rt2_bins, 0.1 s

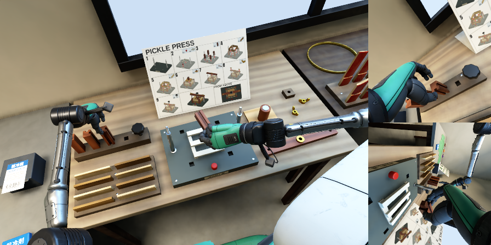R 472 54 149, 82 17 -55, -22 98 -2, 22, tips 15 27 124, 24 63 126, 6 66 125, -10 41 57, -22 42 51. L 621 424 148, 0 0 -100, -100 -1 0, 41, tips 15 -19 124, 24 -75 125, 6 -75 125, -10 -40 66, -22 -39 60. Base. Camera 70 182 796, 59 -6 -81, -24 -97 -10

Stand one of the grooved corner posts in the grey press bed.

0 112 134 133 135 108 142 236 128 128 128 128 128 128 128 128 128 128 128 128 128 128 128 128 128 128 128 128 128 147 128 128 128 128 128 128 128 128 128 128 128 128 128 128 128 128 128 128
